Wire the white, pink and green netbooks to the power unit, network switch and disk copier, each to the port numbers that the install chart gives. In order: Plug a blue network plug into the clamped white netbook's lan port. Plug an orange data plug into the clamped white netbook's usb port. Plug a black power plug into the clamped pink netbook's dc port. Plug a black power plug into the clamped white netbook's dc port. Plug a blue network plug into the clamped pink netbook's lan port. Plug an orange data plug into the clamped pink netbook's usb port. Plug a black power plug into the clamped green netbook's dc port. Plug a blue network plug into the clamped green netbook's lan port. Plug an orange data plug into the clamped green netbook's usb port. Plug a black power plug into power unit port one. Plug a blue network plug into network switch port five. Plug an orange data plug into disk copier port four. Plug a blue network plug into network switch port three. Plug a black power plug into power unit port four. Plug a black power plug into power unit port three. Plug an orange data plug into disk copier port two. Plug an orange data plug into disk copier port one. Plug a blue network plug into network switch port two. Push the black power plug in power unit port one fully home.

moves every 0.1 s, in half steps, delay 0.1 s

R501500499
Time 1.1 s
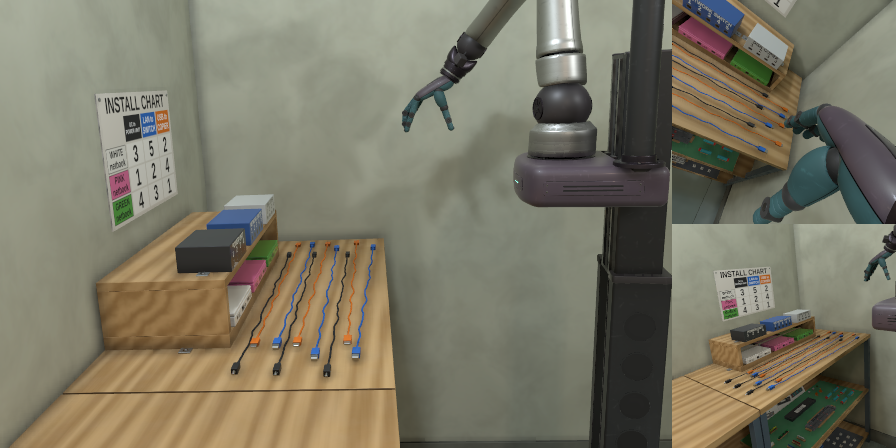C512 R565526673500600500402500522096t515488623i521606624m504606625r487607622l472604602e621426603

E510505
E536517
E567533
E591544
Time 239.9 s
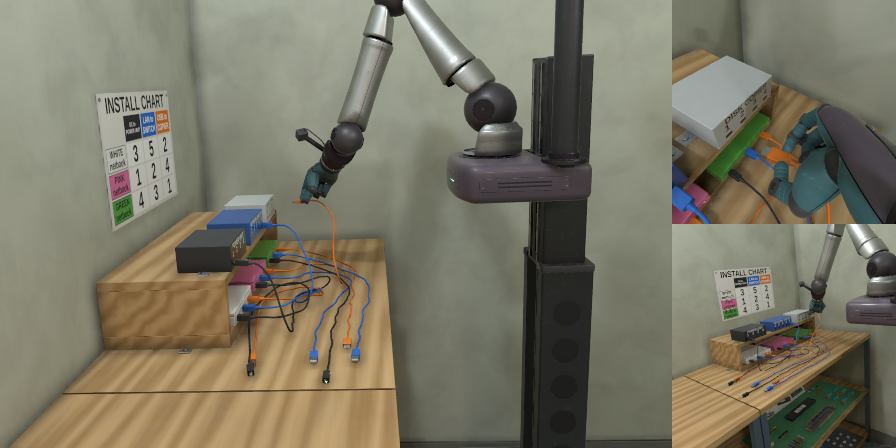C512 R478570655454589497490498599004t519534606i518560608m506545562r490542556l478541551e540446635

R487512615502522500500
R473524589500518500500
R463532564500512500500
R460538541500508502500
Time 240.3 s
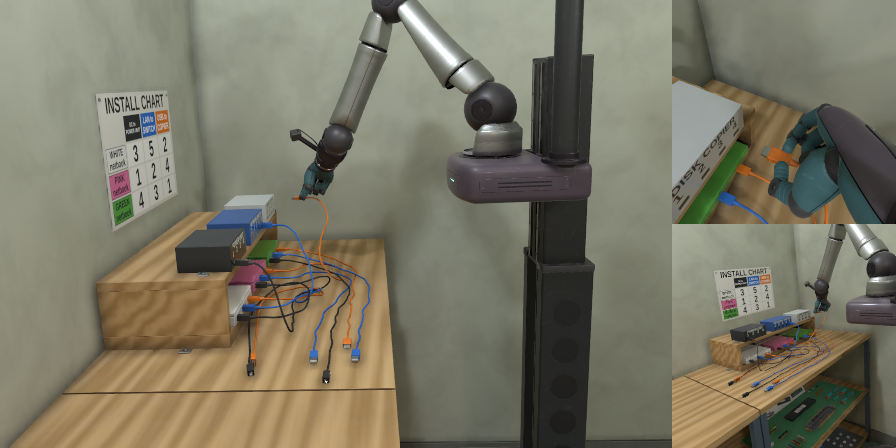C512 R476572675454589503503498600004t519534606i518560608m506545562r490542556l478541551e539449640

R462536526502506502500
R470532513
R479524505
R490514502
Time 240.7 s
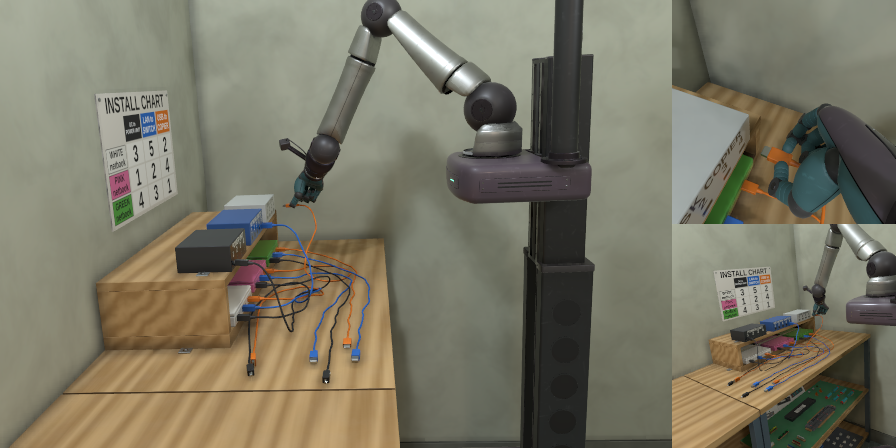C512 R469579681454589505507497600004t519534606i518560608m506545562r490542556l478541551e533457643

R496506501
hold
hold
hold
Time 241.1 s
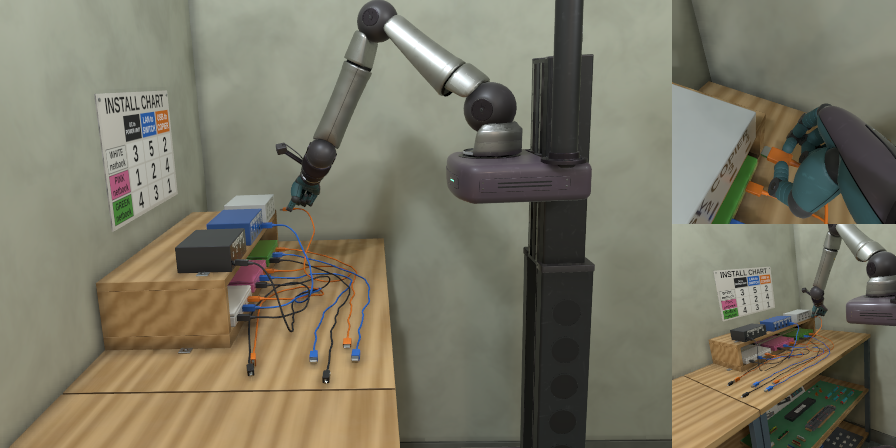C512 R467581681454588506507497600004t519534606i518560608m506545562r490542556l478541551e531459644

hold
hold
Re503502506
R504498497
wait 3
R496498501500498500500
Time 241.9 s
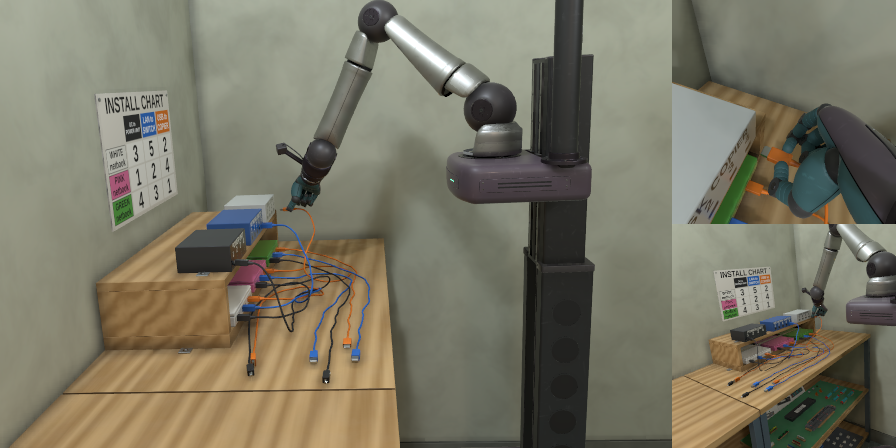C512 R467581681454589506507497600004t519534606i518560608m506545562r490542556l478541551e531459644

R490498500500494500500
R486498500500492500500
R484498500500492500500
R486498502500494500500
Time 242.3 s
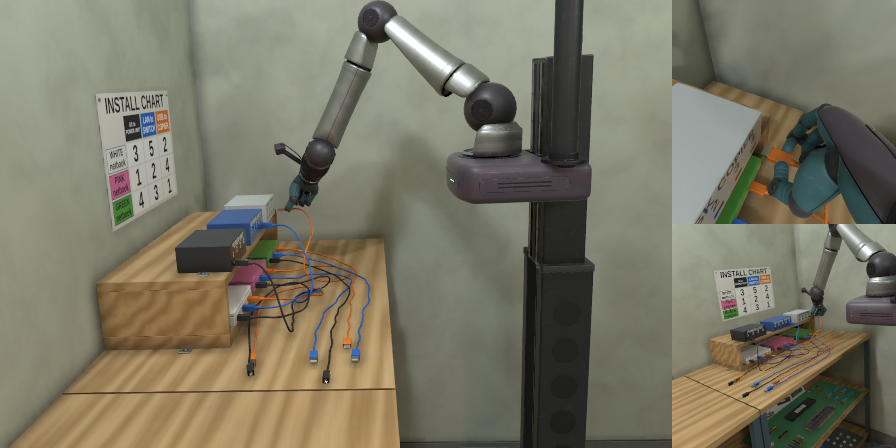C512 R465581681454589504504497600004t519534606i518560608m506545562r490542556l478541551e531459644

R488498502
R490498500
R492498499
R492498499
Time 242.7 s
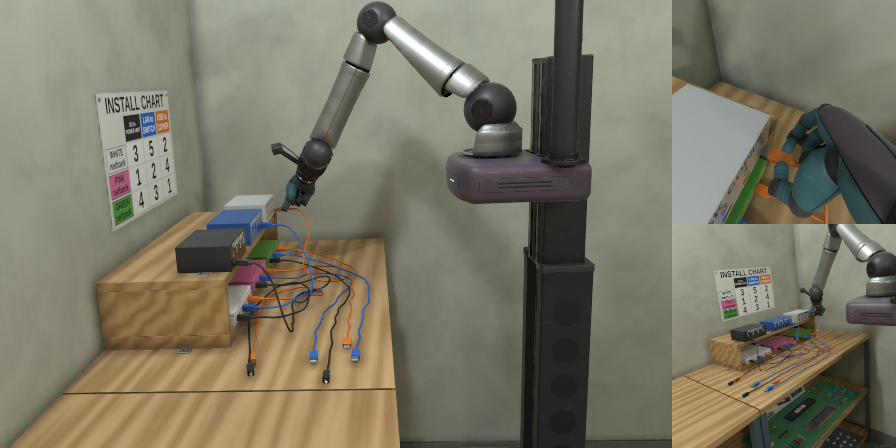C512 R463581681454589503502497600004t519534606i518560608m506545562r490542556l478541551e531460644

R492500501
hold
R494498499
R496498499
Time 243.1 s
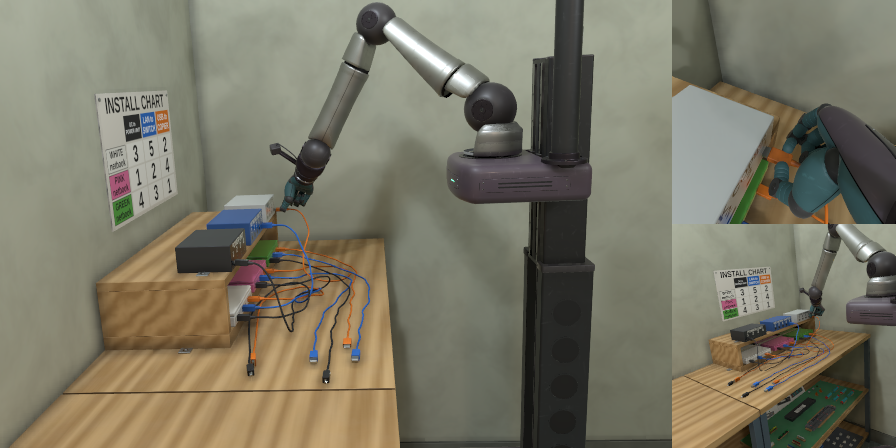C512 R462581682454589504502497600004t518534606i518560608m506545562r490542556l478541551e530460644

hold
hold
R495498497500502502500t501520488i504480487m500500501r500501500
R493498497500504502500t503528480i506473479
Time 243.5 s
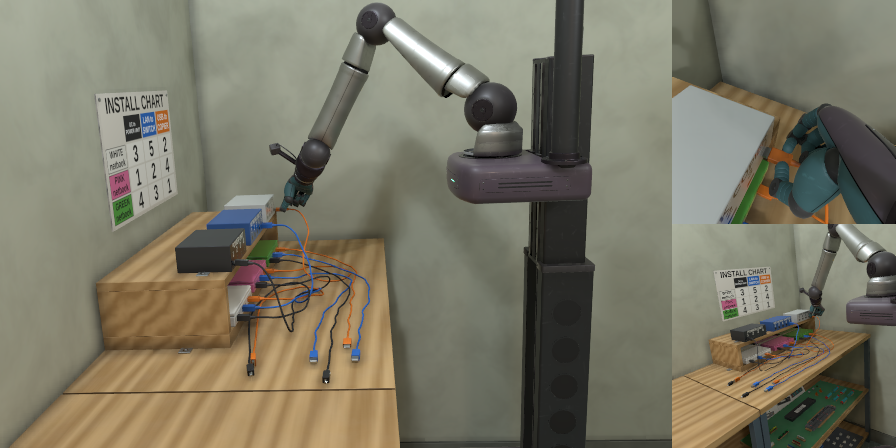C512 R462581682454589504502497600004t518534606i518560608m506545562r490542556l478541551e530461644

R491498495500508500500t504529478i507472477
R489498494500508500500
R487498494500508500500
R487498496500508500500
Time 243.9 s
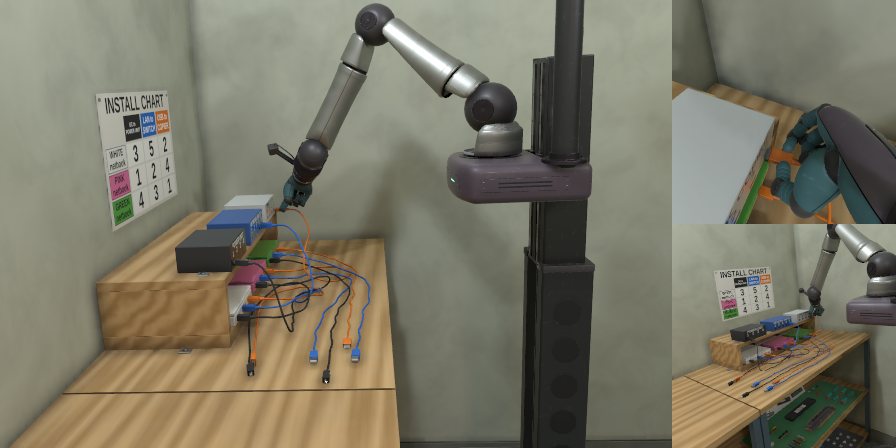C512 R461581681454589506507497600003t517535606i518561608m506545563r490543556l478541551e529461643

R485498496500508500500
R485498494500508500500
R483498495500508500500t507527480i508469476
R483498495500508500500
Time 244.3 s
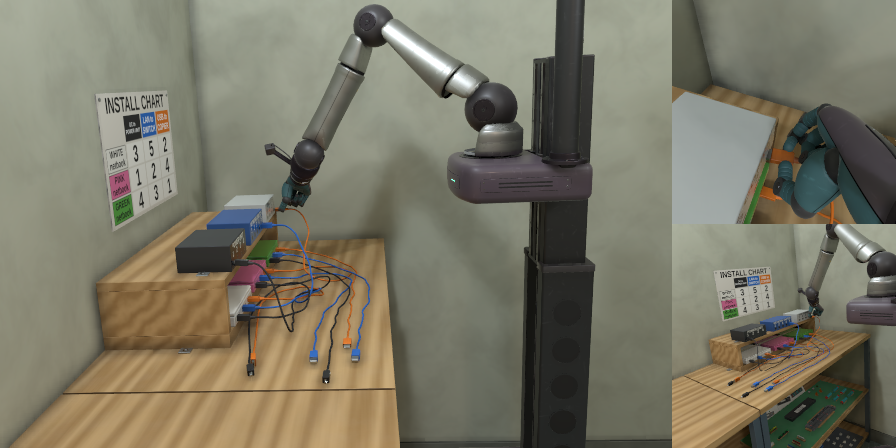C512 R461581681454589508512497599002t515536605i518563608m506545563r490543556l478541551e528462643

R481498495500508502500
R483500495500508500500
R485498496
R483498497
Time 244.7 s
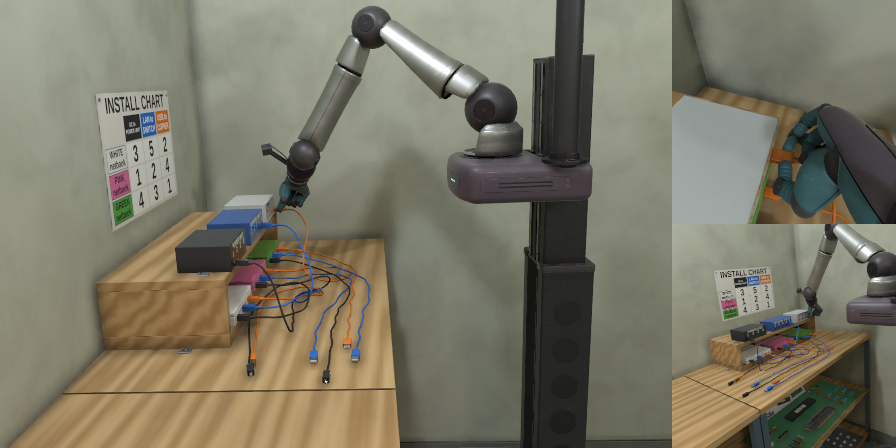C512 R460581681455589511517497598003t515536605i518563608m506545563r490543556l478541551e527463642

hold
hold
hold
hold
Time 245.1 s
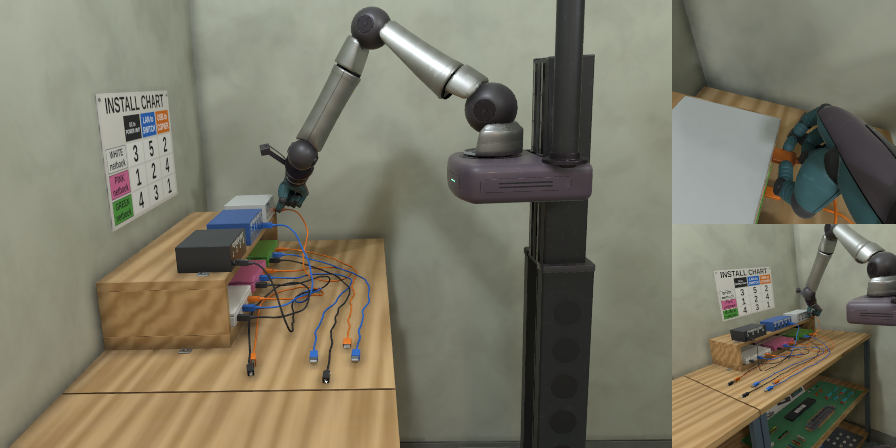C512 R459581681455589511518497598002t515536605i518563609m506545563r490543556l478541551e526463641

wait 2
R496498499t504514492i504481490
R500498500500500500500t501500500i500499500
Rt500498500i500502500
R502498498t500496500i500505500
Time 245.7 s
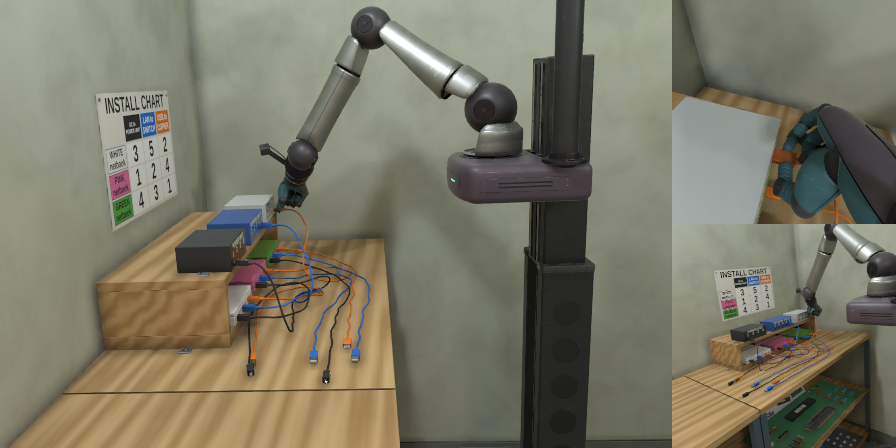C512 R459581681455589511518497598003t515536605i518562609m506545563r490543556l478541551e526463641

R504488499t500496501
R510476497t500497500
R517460493500498500500t501497500i500500499m500499504r500498504l500499501
R528454484500494500500t502497500m500498507r500499504l500498505
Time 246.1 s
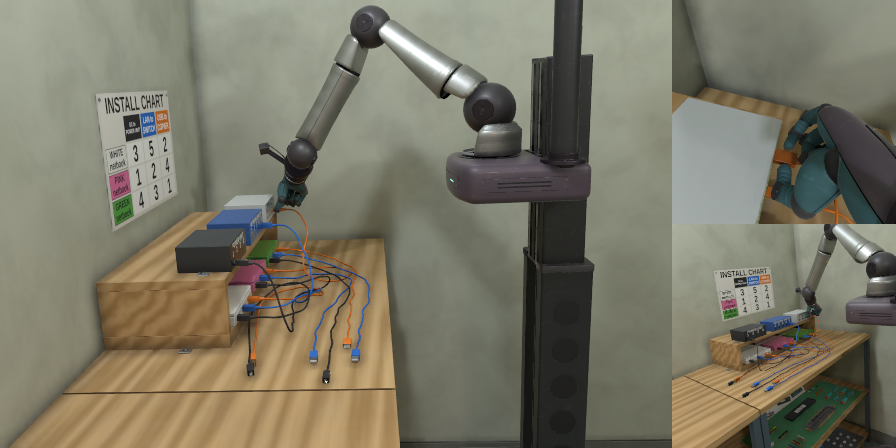C512 R459579681455589511518497598009t515532605i518567609m506545563r490543556l478541551e528460641

R546446469500488500500t502497501i500499499m500498508r500497504l500499504
R562440454500484500500m500500506r500499505l500500504
R573440434500478498500m500500504r500499505l501499504
R576446415500474498500r500501503l501499504
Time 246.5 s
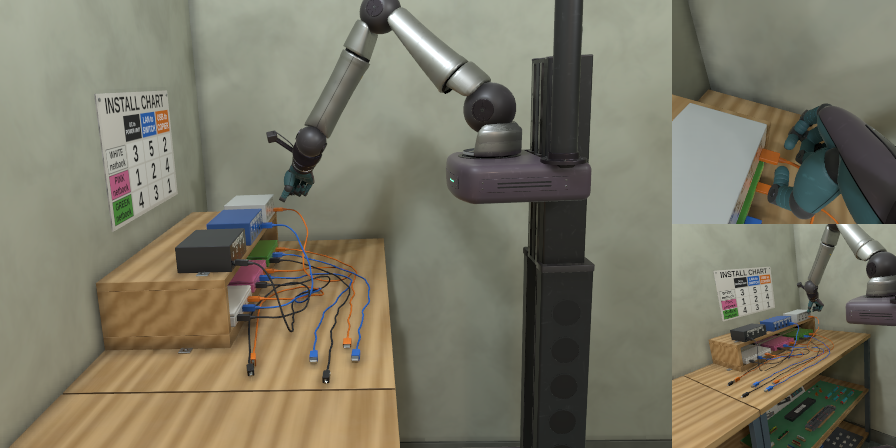C512 R465571677455589508512497599011t517529606i518566608m506543572r490540561l478540555e534453638

R565464397500468498500r500500502
R552482381500466498500e540460470
R539498373500464498500r500500501
R535506371500464498500
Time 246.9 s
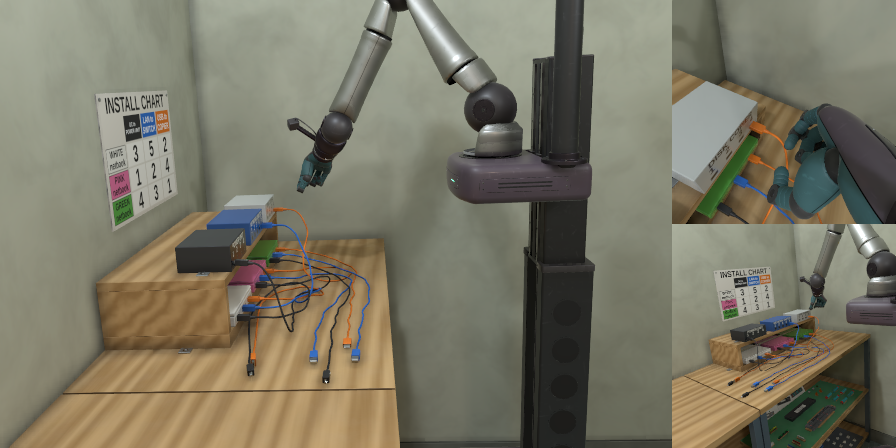C512 R476564660455589501496497600011t517528606i518566608m506543574r490540565l479539559e544442632

R532508370500462498500
R532508370500462498500m500500501
R530508368500462498500
R530508370500464498500
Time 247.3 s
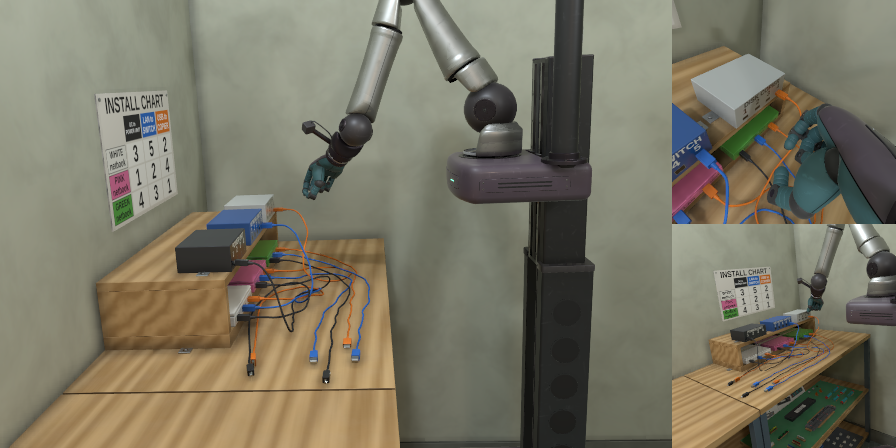C512 R482565638457590492474497597011t517528606i518566608m506543574r490540566l479539559e545440627

R530508370500464500500
R530510370500464500500e480506475
R530510370500464498500e476510473
R530510370500462498500
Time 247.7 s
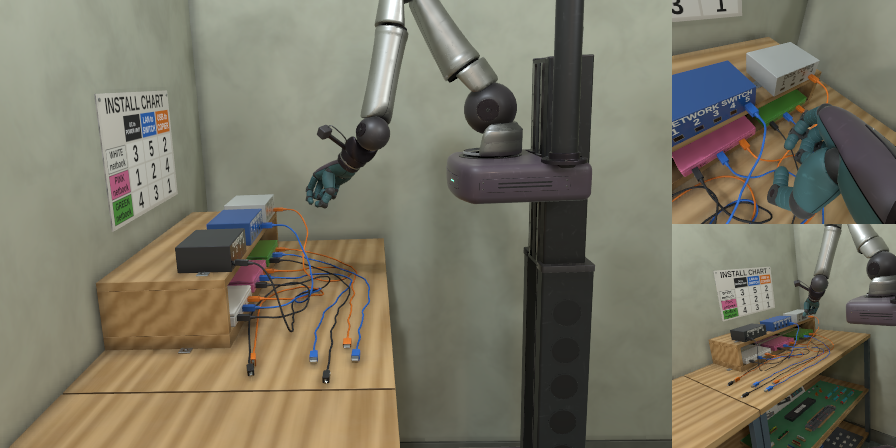C512 R487567616460590483455497589011t517528606i518566608m506543574r490540566l479539559e543440622

R530508370500462498500
R532508368500462498500
R530508368500464498500
R530508370500464498500
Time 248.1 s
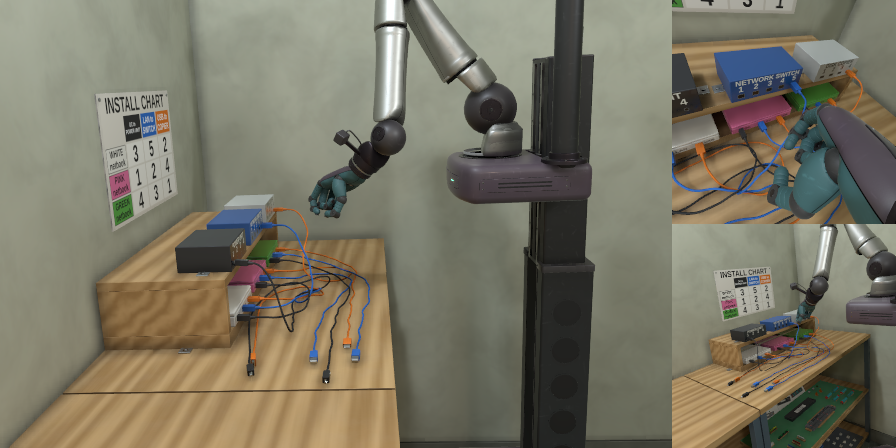C512 R492568593466591475437497577011t517528606i518566608m506543574r490540566l479539559e538442616

R530508370498464498500
R530508370498462498500
R530508370500462498500
R530508370500462500500e472526448
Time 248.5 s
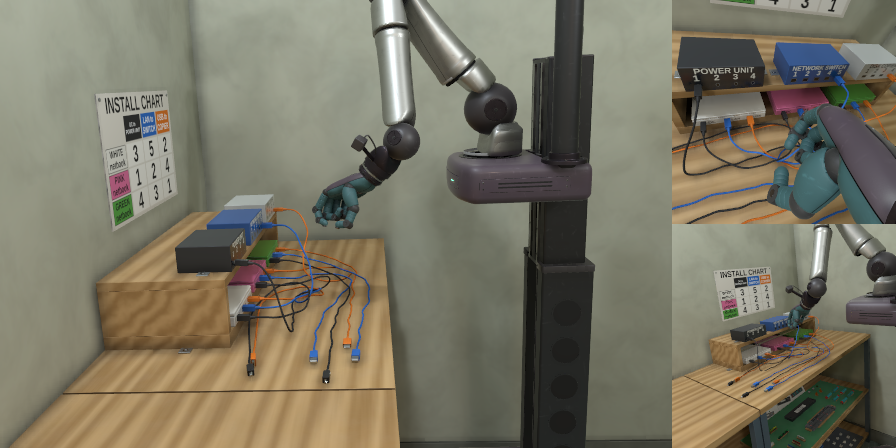C512 R497570571473591469422498562011t517528606i518566608m506543574r490540566l479539559e533445607

R530510370500464500500
R530514370500464498500
R527528376500462498500
R525548385500460498500
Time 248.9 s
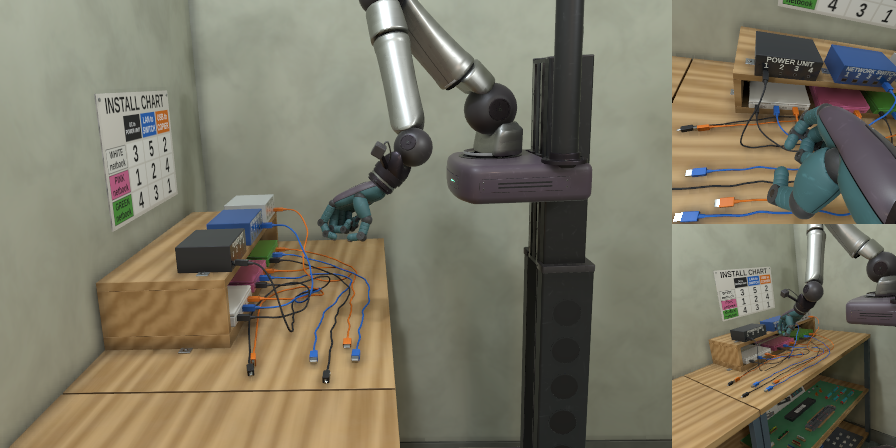C512 R502572548480591464410498544011t517528606i518566608m506543574r490540566l479539559e529449597

R520578410498460498500
R514602433498460498500
R508618460498464498500
R505620479500470500500e434620480
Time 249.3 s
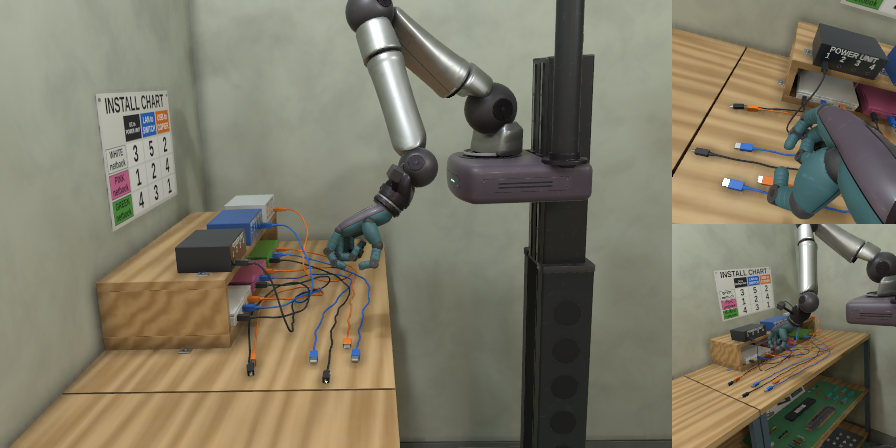C512 R506583531490591461403500522011t517528606i518566608m506543574r490540566l479539559e521461587

R503608491500476500500e446608490
R502592498500480500500e461592494
R502566500500486500500
R502546502500490500500
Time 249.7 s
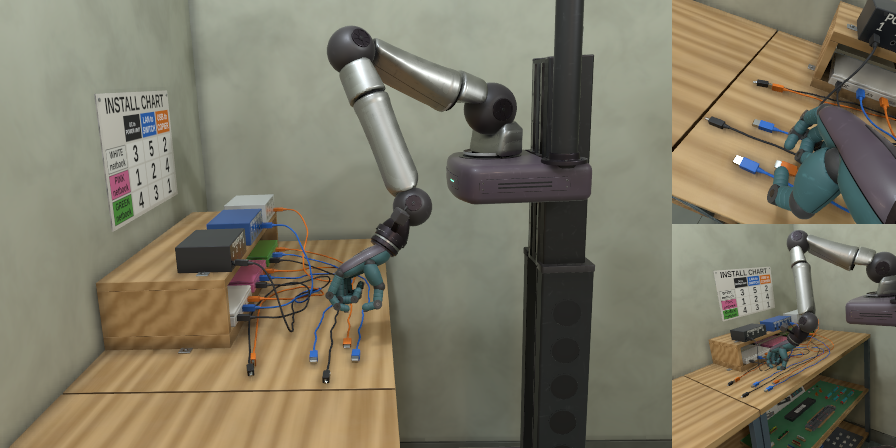C512 R507602527497592460400500506011t517528606i518566608m506543574r490540566l479539559e511480584

R502524502
hold
R500502502
hold
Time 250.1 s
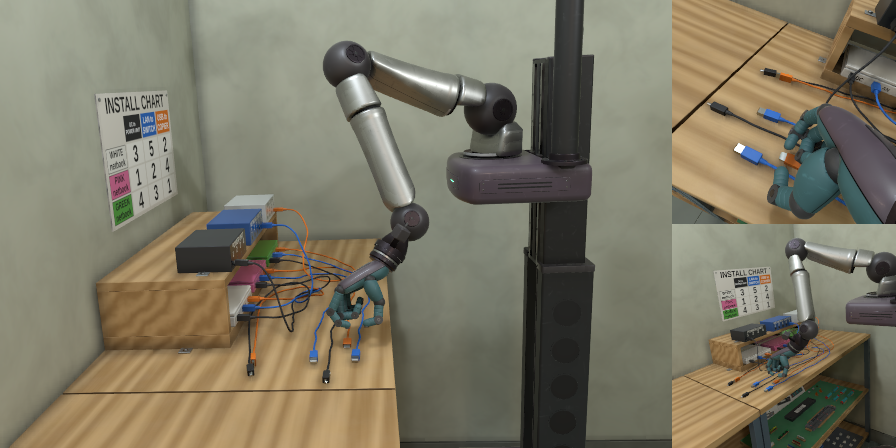C512 R507608527499592460400500502011t517528606i518566608m506543574r490540566l479539559e509486583

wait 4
R503498504
hold
hold
R500506490502504500500
R498514474506508499500
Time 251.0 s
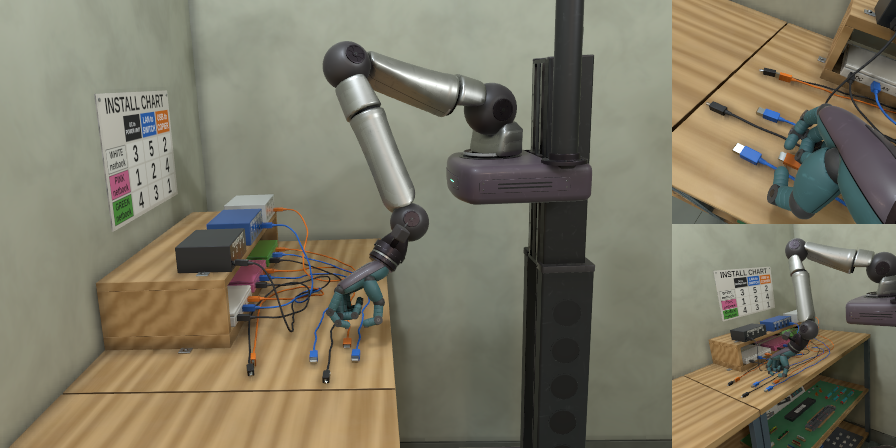C512 R507608527499592460400500502011t517528606i518566608m506543574r490540566l479539559e509486584

R495526456510512498500
R494532450514512500500
R498534460512510500500
R500532474508508501500
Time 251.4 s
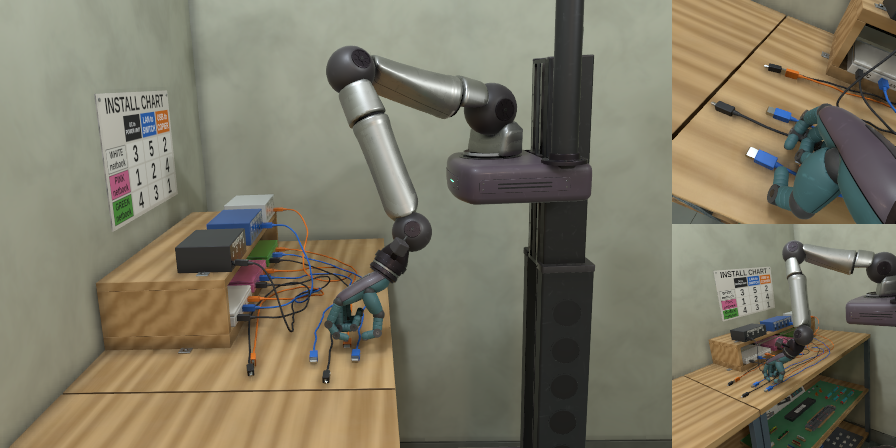C512 R505613521498594465400500508011t517528606i518566608m506543574r490540566l479539559e511488576

R500528490
R502522498
R502514502500500500500
R502506502
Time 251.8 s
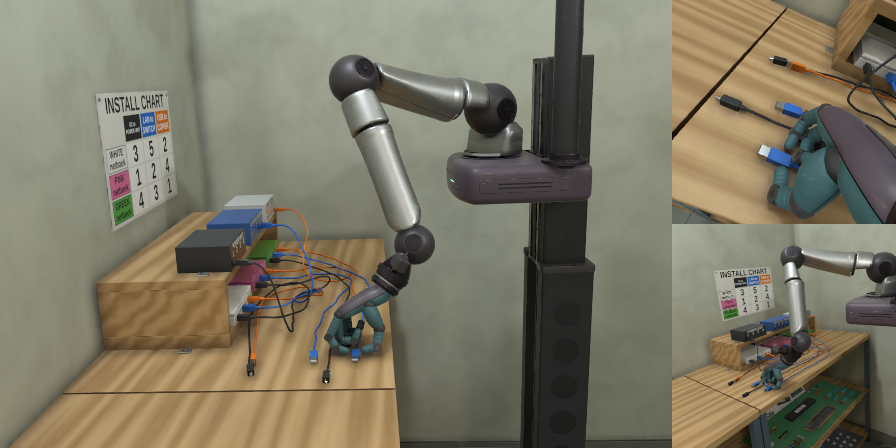C512 R505618518496595468401500511011t517528606i518566608m506543574r490540566l479539559e512493570

hold
hold
Rt500505500i500495500
hold
Rt501504500i501495500
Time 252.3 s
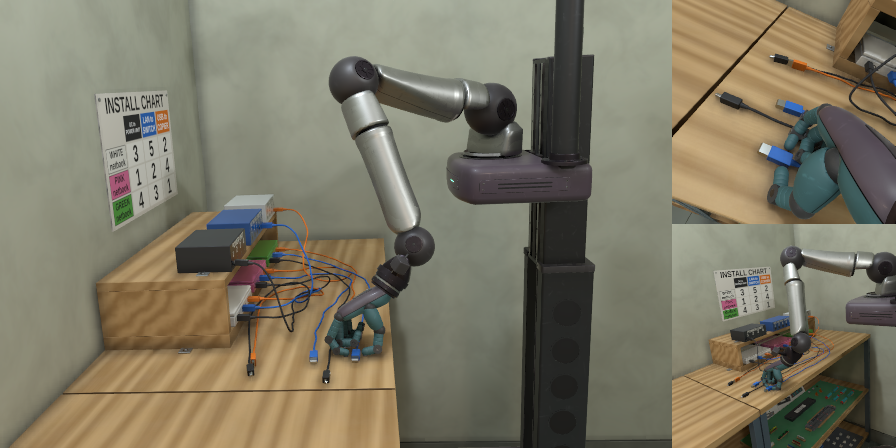C512 R505619518497595468401500511010t517529606i518565608m506543574r490540566l479539559e512494570

Ri501495500
Ri501495500
Rt500500499i500497498m500501499
Rt500507496i501492495m500500497r500500498l500500498
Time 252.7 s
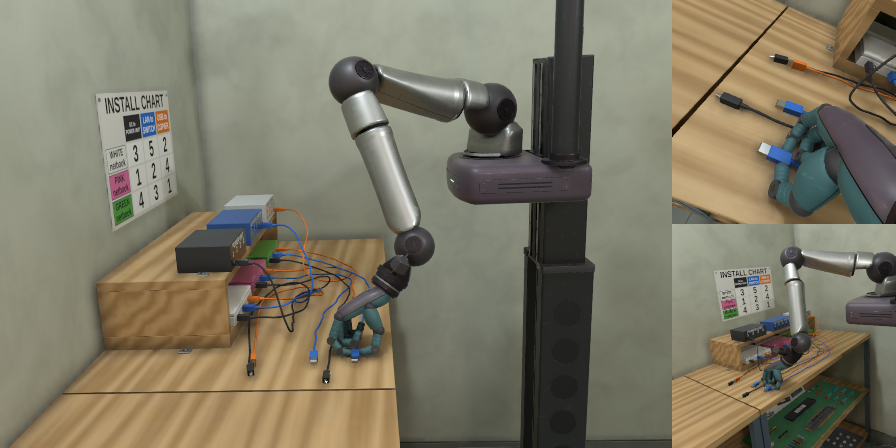C512 R505618518497595468401500511004t518532607i518560609m506543574r490540566l479539559e512494570

Rt501514492i502488491r500500497l501500497
Rt502515492i503487492m500500497
Rt502517491i504484491m500500497r500500497l501501497
Rm500500497r500500497
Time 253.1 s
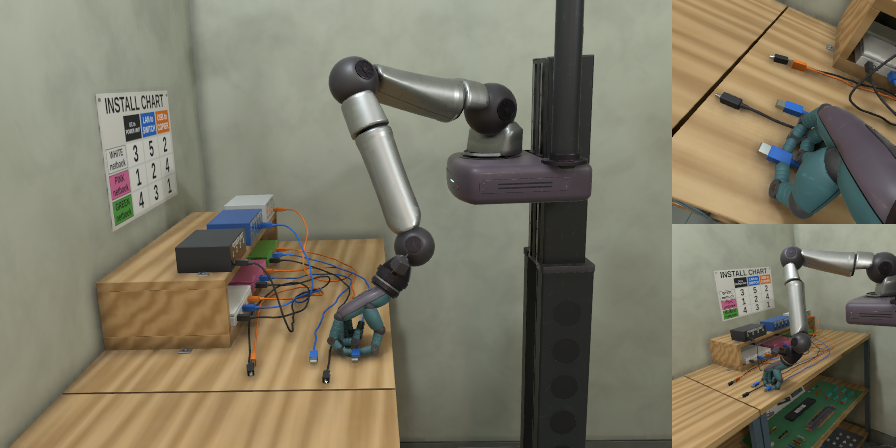C512 R505619518497595468401500511003t518533606i518559607m507543571r490540563l479539557e512494570

R502486502m500500497l500500498
R502472502m500500497r500500497l500500498
R503456508500504500500
R502444516500508500500m500500497r500501497l500501498
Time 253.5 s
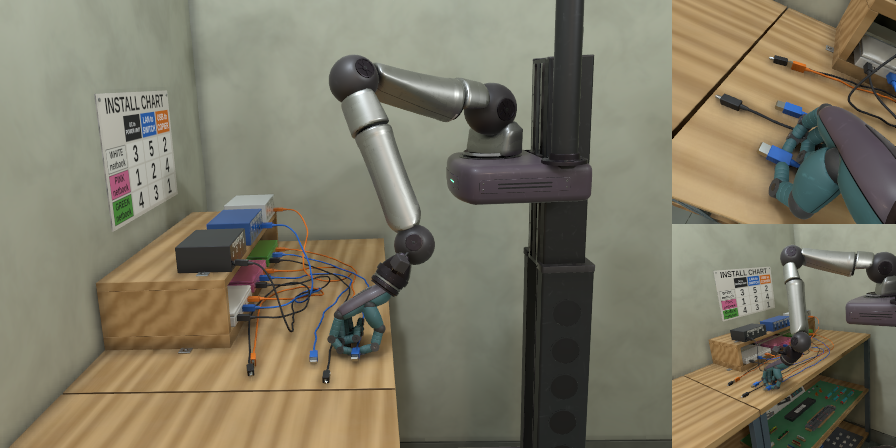C512 R505617518497595468401500511003t518533606i518559608m507543567r490540560l479540554e512492570

R505432536500516500500
R506420554500526500500
R507410570502536500500m500501498r500501499l500501499
R504404578502542500500e521416547
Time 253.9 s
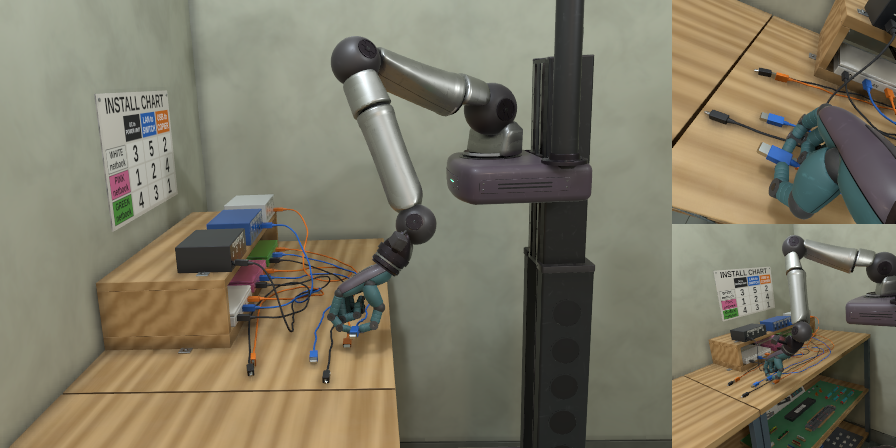C512 R506607523494595468402500519003t518533606i518559608m507543565r490541557l478541552e514482574

R496408580502546500500
R490416578502546500500m500501499r499501499
R483428571502548500500
R476436566502548500500
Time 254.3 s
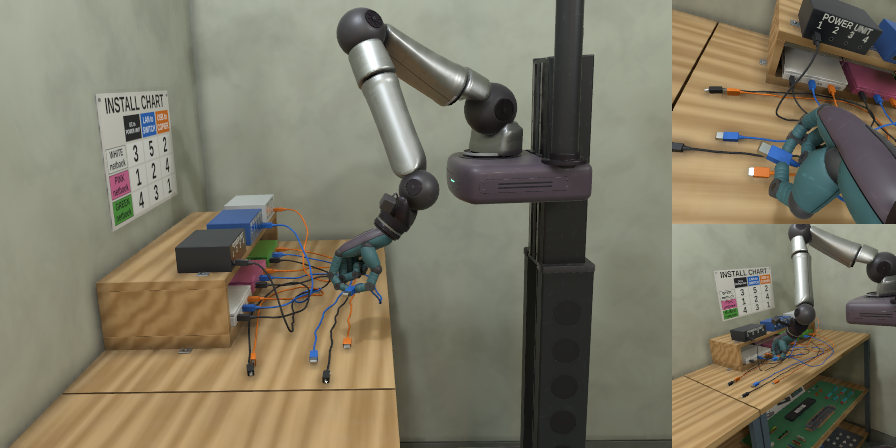C512 R505591536487595471410500543003t518533606i518559608m507545563r490542557l478541551e518468582

R473442561502548500500
R469446561502548500500
R469448559502548500500
R467448562502548500500
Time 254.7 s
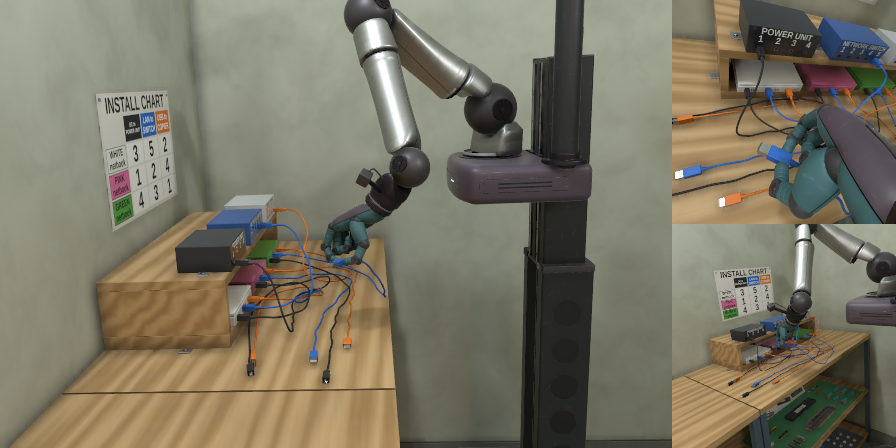C512 R500581546479595477425500566004t518533606i518559608m507545562r490542556l478541551e522459588

R466450566502548500500
R465454574502548500500
R461464589502546500500
R457472604502546500500
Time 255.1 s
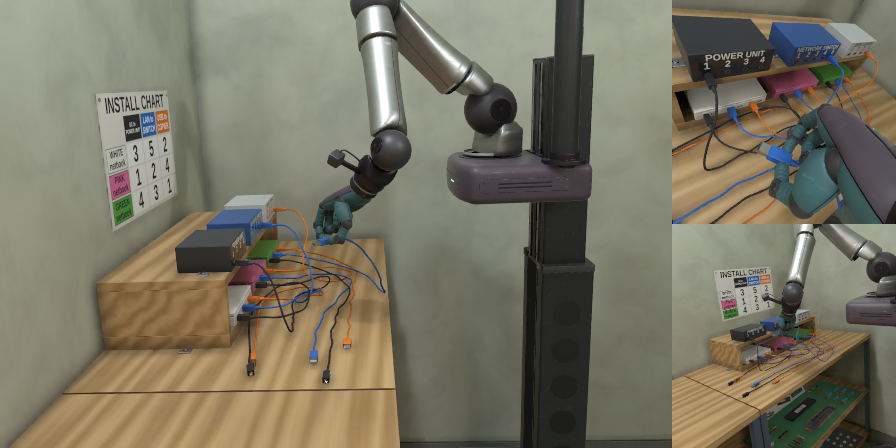C512 R494573558474595484446499584004t518533606i518559608m507545562r490542556l478541551e525454595

R457484616502542500500
R458494624502540500500e503494560
R459500628502538502500e499500561
R457502628500536502500e499502559
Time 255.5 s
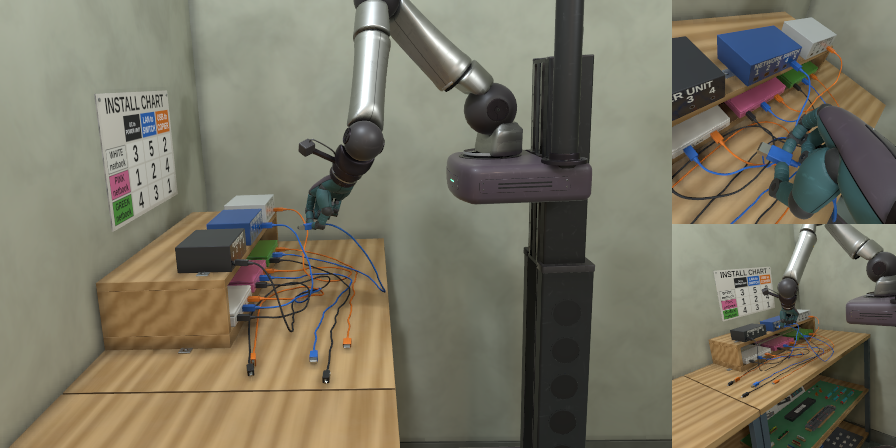C512 R486570576472596492469499595004t518533606i518559608m507545562r490542556l478541551e527451604

R457502630500536502500
R457502628502536500500
R458508620502532500500
R456514606502528500500
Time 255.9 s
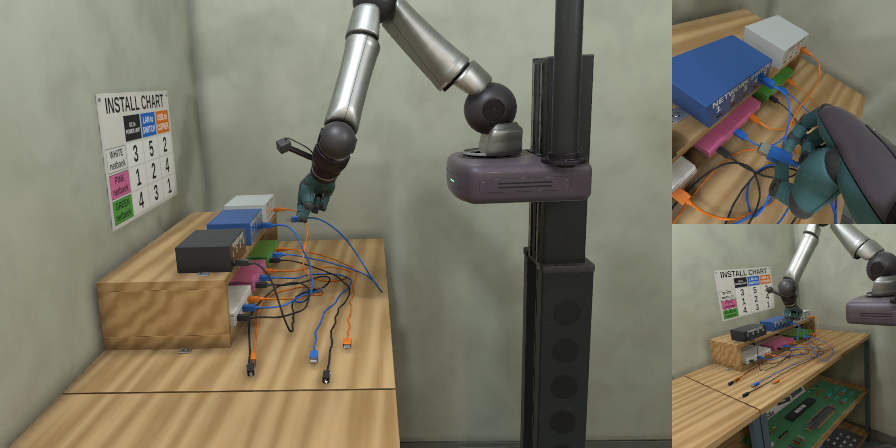C512 R478570598470595499490498599004t518533606i518559608m507545562r490542556l478541551e527451613

R458526583500522500500
R457534561500516502500
R462540540500510500500
R464540528502506500500
